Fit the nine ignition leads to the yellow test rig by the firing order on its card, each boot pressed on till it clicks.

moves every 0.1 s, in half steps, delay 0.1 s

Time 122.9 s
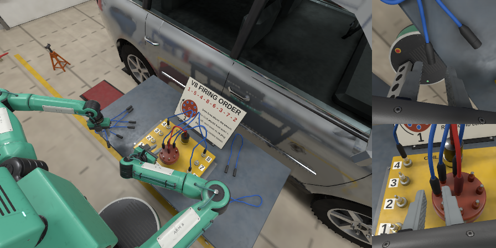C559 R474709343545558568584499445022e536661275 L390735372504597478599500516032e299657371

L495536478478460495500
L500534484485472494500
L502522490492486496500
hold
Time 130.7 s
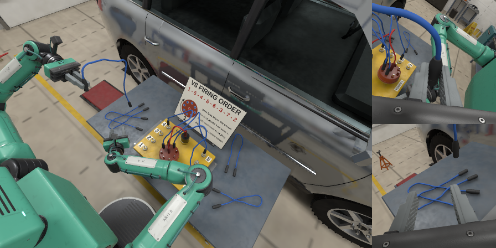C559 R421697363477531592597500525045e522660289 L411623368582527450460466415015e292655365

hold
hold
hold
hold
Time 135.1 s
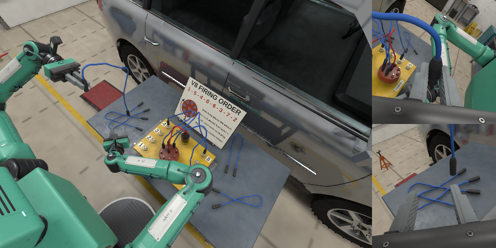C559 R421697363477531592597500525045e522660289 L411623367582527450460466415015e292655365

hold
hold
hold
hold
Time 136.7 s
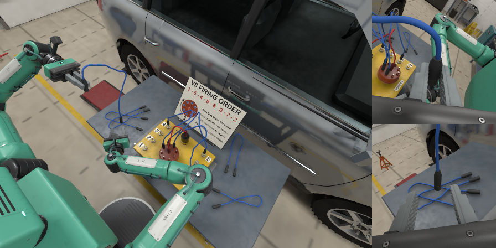C559 R421697363477531592597500525045e522660289 L411623367582527450460466415015e292655365

hold
hold
hold
hold
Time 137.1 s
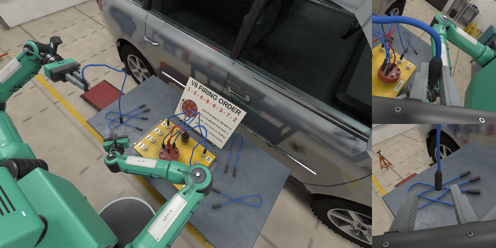C559 R421697363477531592597500525045e522660289 L411623367582527450460466415015e292655365

hold
hold
hold
hold
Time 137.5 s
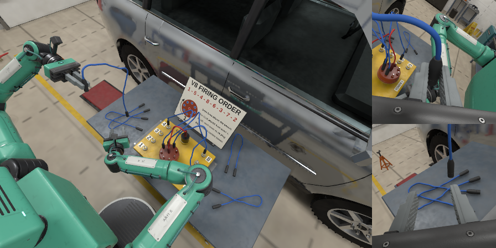C559 R421697363477531592597500525045e522660289 L411623367582527450460466415015e292655365

hold
hold
hold
hold
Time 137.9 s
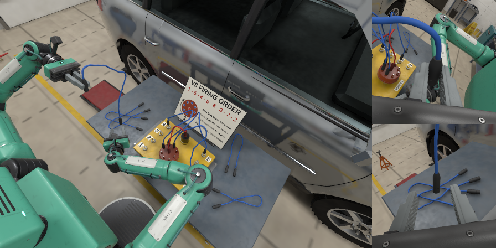C559 R421697363477531592597500525045e522660289 L411623367582527450460466415015e292655365

hold
hold
hold
hold
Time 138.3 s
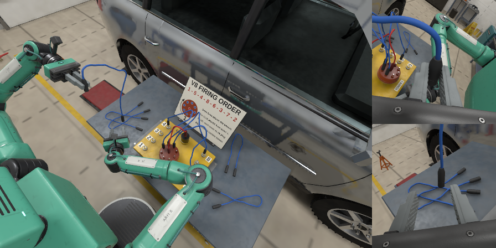C559 R421697363477531592597500525045e522660289 L411623367582527450460466415015e292655365

hold
hold
hold
hold
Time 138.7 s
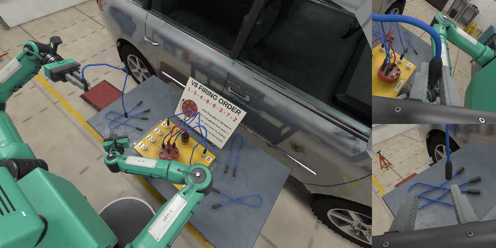C559 R421697363477531592597500525045e522660289 L411623367582527450460466415015e292655365

hold
hold
hold
hold
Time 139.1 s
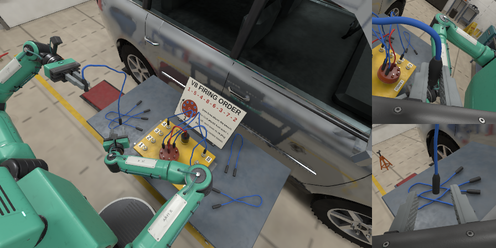C559 R421697363477531592597500525045e522660289 L411623367582527450460466415015e292655365

hold
hold
hold
hold
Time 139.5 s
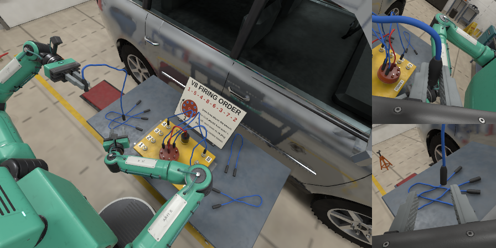C559 R421697363477531592597500525045e522660289 L411623367582527450460466415015e292655365

hold
hold
hold
hold
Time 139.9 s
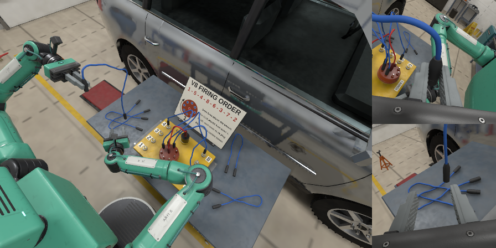C559 R421697363477531592597500525045e522660289 L411623367582527450460466415015e292655365

hold
hold
hold
hold
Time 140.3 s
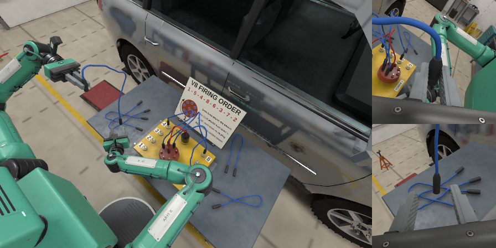C559 R421697363477531592597500525045e522660289 L411623367582527450460466415015e292655365

hold
hold
hold
hold
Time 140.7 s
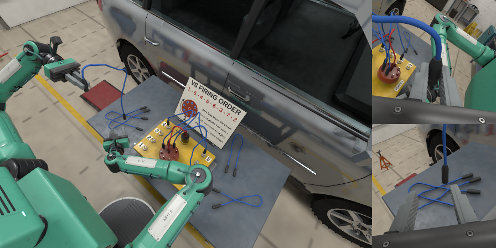C559 R421697363477531592597500525045e522660289 L411623367582527450460466415015e292655365

hold
hold
hold
hold
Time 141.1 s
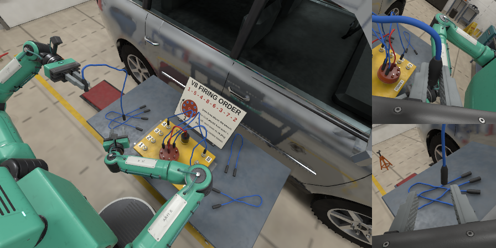C559 R421697363477531592597500525045e522660289 L411623367582527450460466415015e292655365

hold
hold
hold
hold
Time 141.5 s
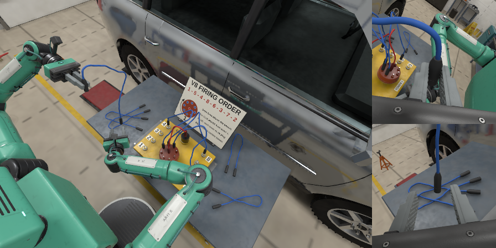C559 R421697363477531592597500525045e522660289 L411623367582527450460466415015e292655365

hold
hold
hold
hold
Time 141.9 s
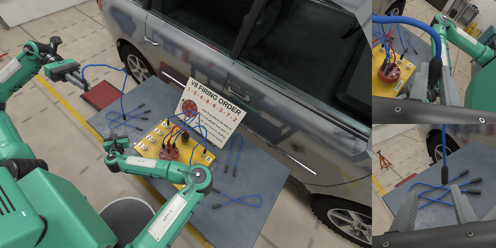C559 R421697363477531592597500525045e522660289 L411623367582527450460466415015e292655365

hold
hold
hold
hold
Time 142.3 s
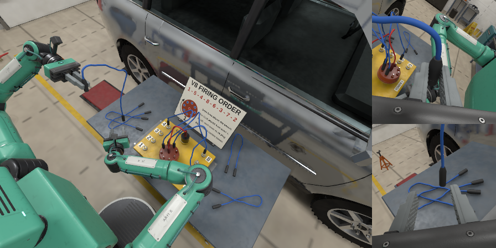C559 R421697363477531592597500525045e522660289 L411623367582527450460466415015e292655365

hold
hold
hold
hold
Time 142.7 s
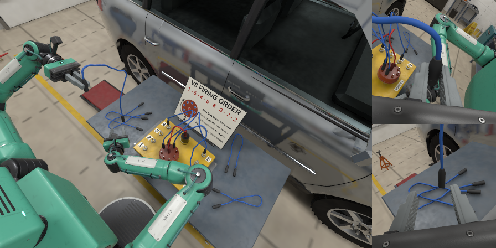C559 R421697363477531592597500525045e522660289 L411623367582527450460466415015e292655365

hold
hold
hold
hold
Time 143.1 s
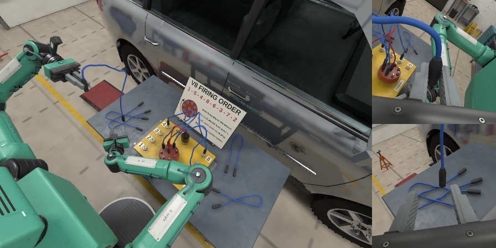C559 R421697363477531592597500525045e522660289 L411623367582527450460466415015e292655365

hold
hold
hold
hold
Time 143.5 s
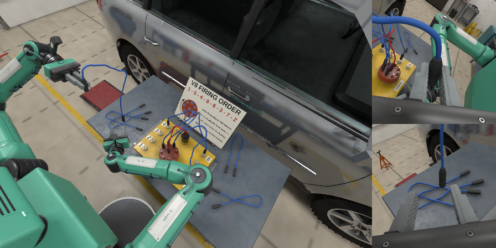C559 R421697363477531592597500525045e522660289 L411623367582527450460466415015e292655365

hold
hold
hold
hold
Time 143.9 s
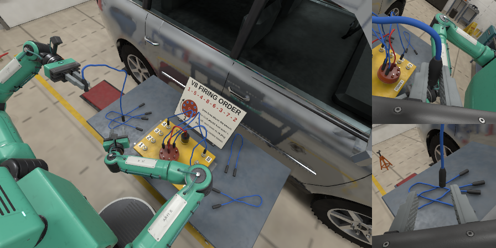C559 R421697363477531592597500525045e522660289 L411623367582527450460466415015e292655365

hold
hold
hold
hold
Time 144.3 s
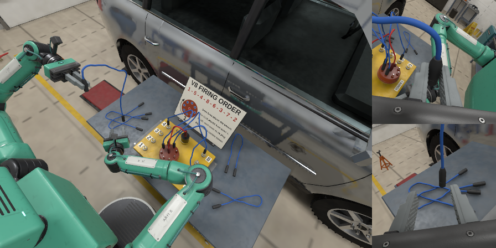C559 R421697363477531592597500525045e522660289 L411623367582527450460466415015e292655365

hold
hold
hold
hold
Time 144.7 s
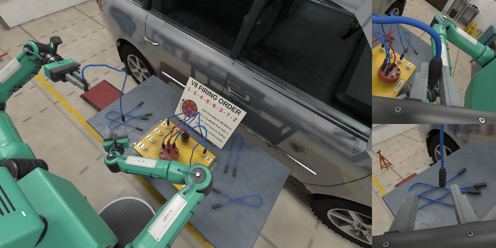C559 R421697363477531592597500525045e522660289 L411623367582527450460466415015e292655365

hold
hold
hold
hold
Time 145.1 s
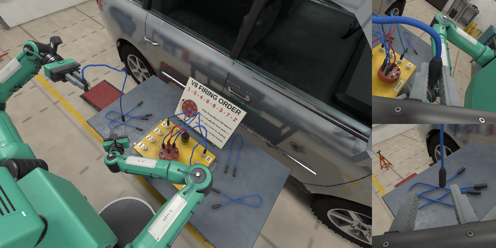C559 R421697363477531592597500525045e522660289 L411623367582527450460466415015e292655365

hold
hold
hold
hold
